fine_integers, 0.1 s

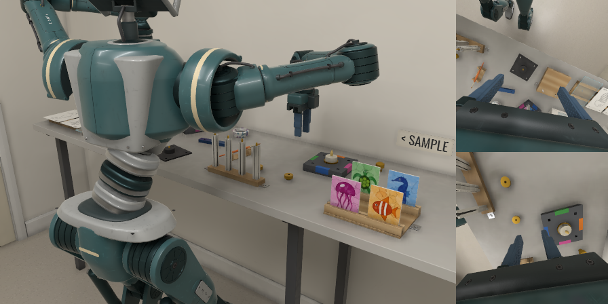R 466 -260 147, 1 -1 -100, 99 -14 1, 38. L 367 255 285, 0 0 -100, 0 100 0, 110. Base. Camera -747 -707 562, 81 47 -35, 50 -87 -1
46617,-25977,14690,23641,20511,-49,3826,36712,25510,28453,-26,31413,-4,11000,0,0,0

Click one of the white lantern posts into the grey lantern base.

42097,-22577,15907,23822,20402,-7,2975,36725,25506,28478,-25,31407,-1,11000,0,-3,-1
